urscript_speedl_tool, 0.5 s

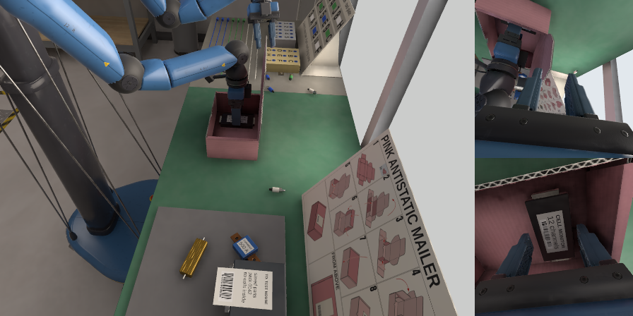R 9 692 869, 2 100 -1, 7 1 100, 67. L 99 503 1000, 11 76 -64, 99 -1 16, 36. Base. Camera 731, 1 72 69, 100 -1 0

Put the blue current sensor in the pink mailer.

speedl(in_tool([0.023, -0.057, -0.161, -0.01, -0.41, 0.04]), a=5) # right
rq_move(73) # right
speedl(in_tool([0.000, 0.000, 0.000, 0.00, 0.00, 0.00]), a=5) # left
rq_move(157) # left
set_base([0.000, 0.000, 0.000])
